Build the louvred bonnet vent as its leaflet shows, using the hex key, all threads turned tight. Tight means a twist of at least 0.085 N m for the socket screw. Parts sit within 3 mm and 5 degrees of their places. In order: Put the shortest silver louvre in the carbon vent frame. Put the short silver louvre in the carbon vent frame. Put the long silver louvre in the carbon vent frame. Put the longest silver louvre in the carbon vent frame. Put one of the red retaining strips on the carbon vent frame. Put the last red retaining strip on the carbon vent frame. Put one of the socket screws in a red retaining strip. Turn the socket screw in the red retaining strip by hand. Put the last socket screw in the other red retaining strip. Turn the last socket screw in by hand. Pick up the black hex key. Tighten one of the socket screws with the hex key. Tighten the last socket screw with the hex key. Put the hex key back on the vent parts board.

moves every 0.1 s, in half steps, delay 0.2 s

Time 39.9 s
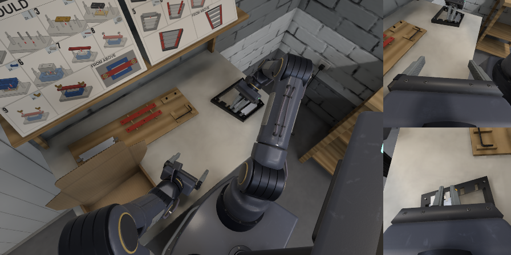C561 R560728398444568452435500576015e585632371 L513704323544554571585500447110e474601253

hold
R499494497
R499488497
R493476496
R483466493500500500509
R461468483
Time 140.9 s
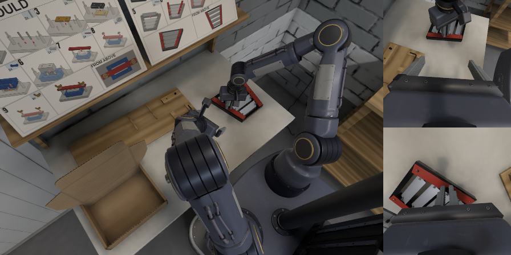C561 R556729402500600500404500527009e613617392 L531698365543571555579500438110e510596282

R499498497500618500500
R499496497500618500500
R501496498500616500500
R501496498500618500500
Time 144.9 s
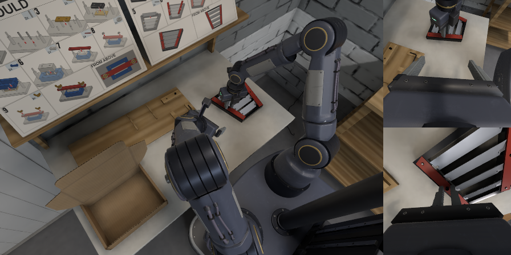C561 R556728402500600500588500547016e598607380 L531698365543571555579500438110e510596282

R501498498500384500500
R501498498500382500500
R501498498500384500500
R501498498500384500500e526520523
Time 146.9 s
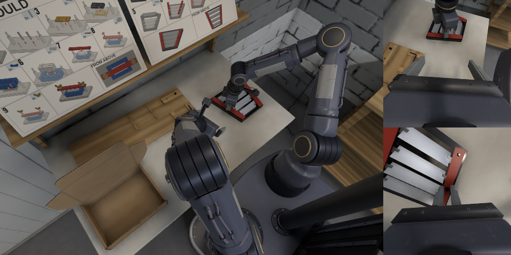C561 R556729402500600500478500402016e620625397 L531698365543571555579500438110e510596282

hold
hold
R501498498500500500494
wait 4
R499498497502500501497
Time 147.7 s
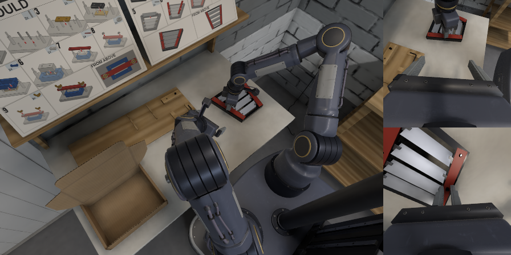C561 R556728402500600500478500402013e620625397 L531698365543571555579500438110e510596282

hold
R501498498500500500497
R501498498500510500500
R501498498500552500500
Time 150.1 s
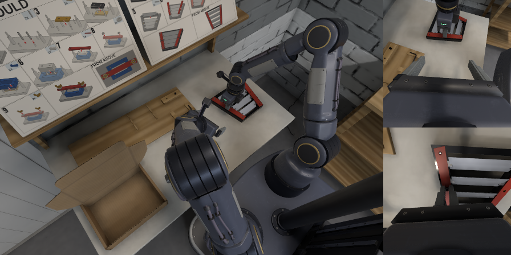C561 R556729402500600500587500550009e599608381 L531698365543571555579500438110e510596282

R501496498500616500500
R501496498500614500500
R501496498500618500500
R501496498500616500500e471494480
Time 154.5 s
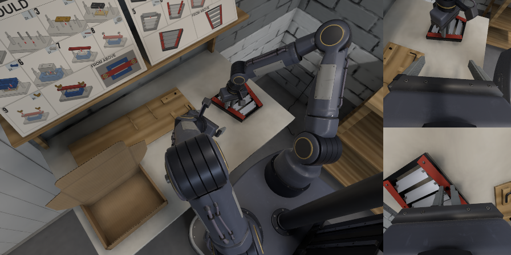C561 R556728402500600501413500450016e617621395 L531698365543571555579500438110e510596282

R501504498500392500494
R501502498500436500500
R501500498500478500500
hold
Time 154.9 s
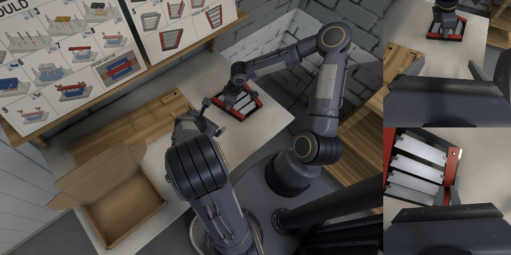C561 R556729402500600500477500403016e620625397 L531698365543571555579500438110e510596282

hold
R501498498500500500497
hold
R501498498500500500497
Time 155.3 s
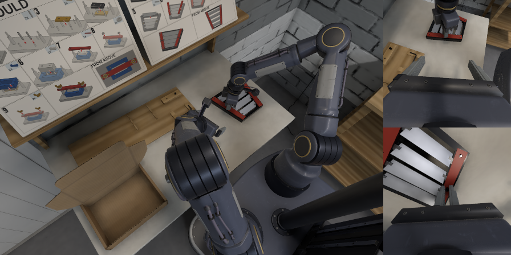C561 R556729402500600500478500402009e620625397 L531698365543571555579500438110e510596282

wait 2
R501498498500546500500
R501498498500590500500e487488494
R501498498502610501500
R501498498502610501500
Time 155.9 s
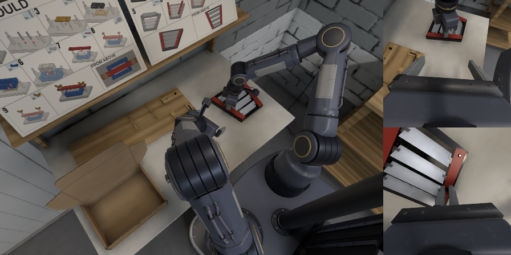C561 R556729402500600500457500410008e619624396 L531698365543571555579500438110e510596282

R501498498500610500500
R501498498500612500500
R501498498500610500500
R501498498500610500500e482488490
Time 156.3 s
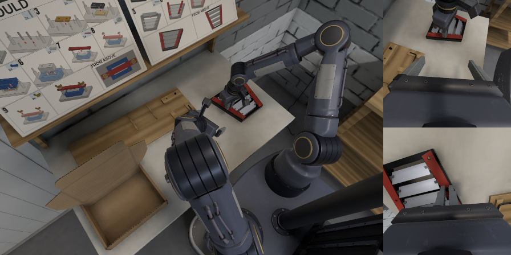C561 R556729402500600500405500469008e615619393 L531698365543571555579500438110e510596282

R503498499501610498500
R503498499500610500500
R501498498500612500500
R501498498500614500500
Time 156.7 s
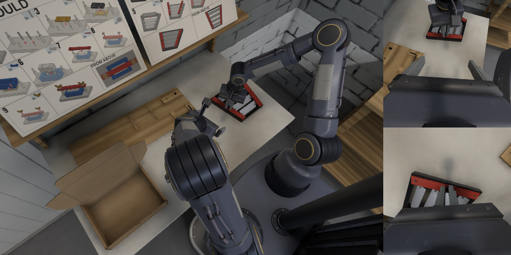C561 R556729402500600500416500555008e611615390 L531698365543571555579500438110e510596282

R501498498500610500500
R501498498500612500500
R501498498500612500500
R501498496500610500500
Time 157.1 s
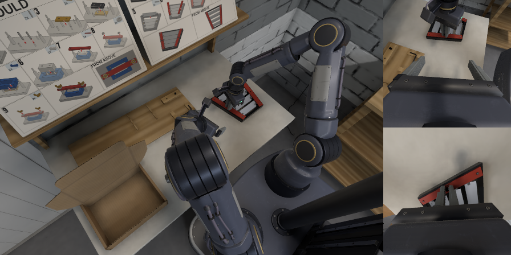C561 R556729402500600500484500599008e606612387 L531698365543571555579500438110e510596282

R501498496500614500500e479490487
R501498496500612500500
R501498498500610500500
R501498498500610500500
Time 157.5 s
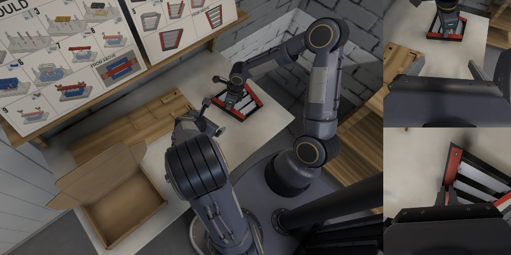C561 R556729402500600500552500585008e602609383 L531698365543571555579500438110e510596282

R499498497500612500500
R499496497500612500500
R499496497500612500500
R501496498500612500500
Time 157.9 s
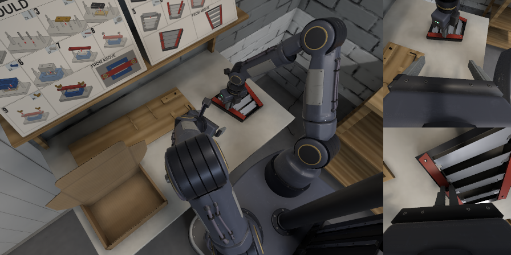C561 R556729402500600500598500521008e596607379 L531698365543571555579500438110e510596282

R501496498500610500500
R501496498500612500500
R501496498502610501500e473496481
R501496498502602501500
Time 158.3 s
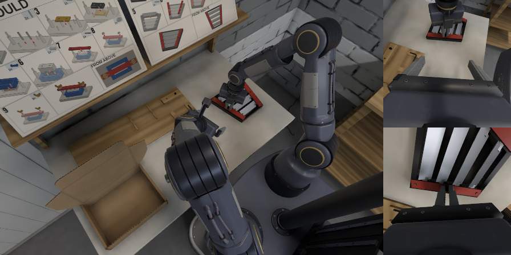C561 R556729402500600499576500435008e589605374 L531698365543571555579500438110e510596282

R501498498500568500500
R501496498500524500500
hold
hold
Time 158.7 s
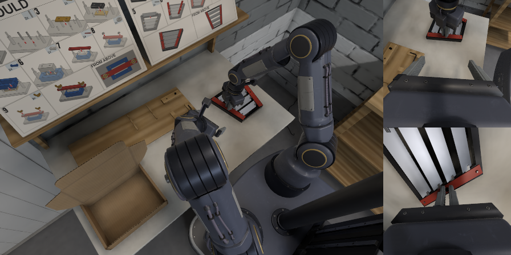C561 R556729402500600500536500407008e586604372 L531698365543571555579500438110e510596282

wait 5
R501496498500500500506
hold
hold
hold
R501496498
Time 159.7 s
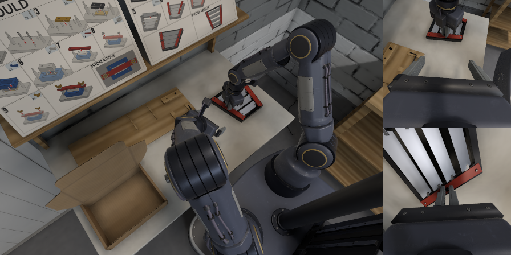C561 R556729402500600500536500407011e586604372 L531698365543571555579500438110e510596282

hold
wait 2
R501496498
R501492498
R500484500500498500500
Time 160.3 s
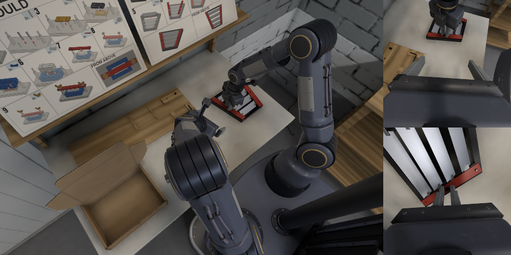C561 R556728402500600500536500407014e586604371 L531698365543571555579500438110e510596282

R497472501503494499500
R487468506504484495508
R474470515505466491500
R461476523508448488500
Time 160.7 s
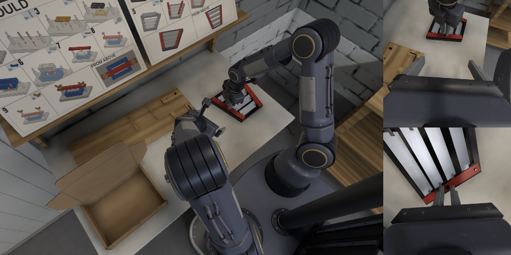C561 R555724403500600501539501408014e587602369 L531698365543571555579500438110e510596282

R450484530513436485500
R443490534515428486500
R440490537517424487500
R440490537518426489500
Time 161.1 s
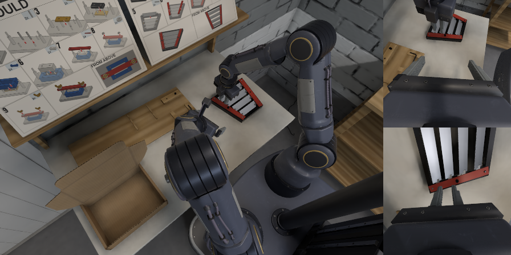C561 R544720410508599512577501436022e581604368 L531698365543571555579500438110e510596282

R440490537520428492500
R434492533521426494500
R434494527522428497500
R429500519523428501500
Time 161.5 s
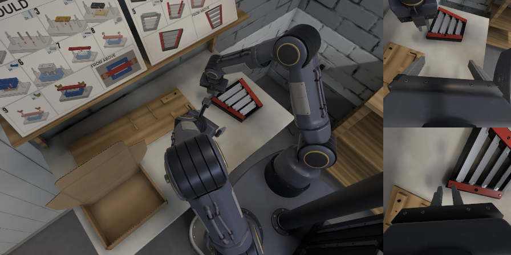C561 R533718417505596526598501478022e575607368 L531698365543571555579500438110e510596282

R422504513523428506500
R415510504523432507500
R405512501526436511500
R403512500525450512500
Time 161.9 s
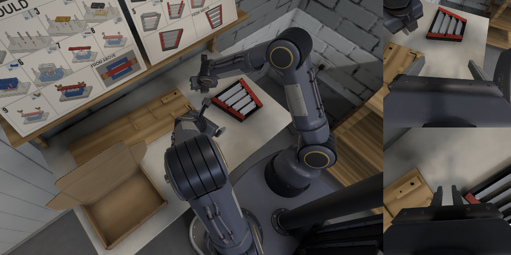C561 R517719421486591540595501531022e570610368 L531698365543571555579500438110e510596282

R409512502523470514500
R423510502521486513500
R448504500515496511500
R471498499508500509500
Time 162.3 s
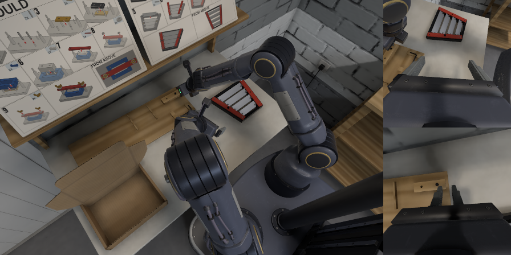C561 R497722421465581547581500559022e556616359 L531698365543571555579500438110e510596282

R489498501
hold
hold
hold
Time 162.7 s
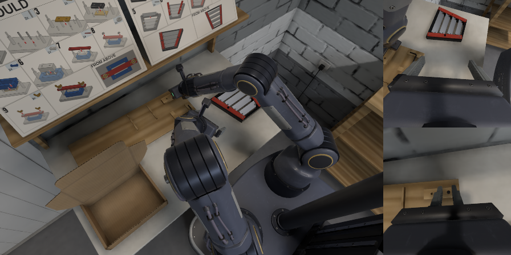C561 R491723421461577551580500560022e551619354 L531698365543571555579500438110e510596282

hold
hold
R503500499
R503502499
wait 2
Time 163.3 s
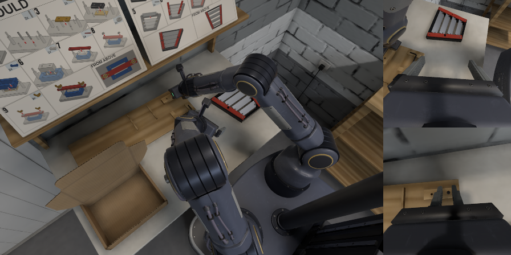C561 R491723421461577551580501560022e551619354 L531698365543571556579500438110e510596282

hold
R502502501
R502508501
R504514501
R503514499
R503512499
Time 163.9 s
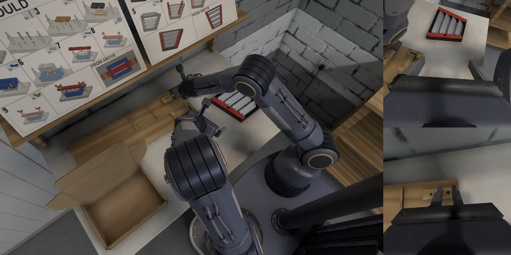C561 R492725421461577551580501560022e549621354 L531698365543571555579500438110e510596282

R503508499503500499500
hold
R501500498
hold
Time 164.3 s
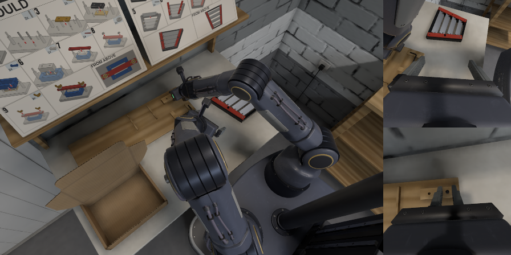C561 R492727421462577552580500560022e547623352 L531698365543571556579500438110e510596282

R501498498500500500478
hold
R503498499
hold
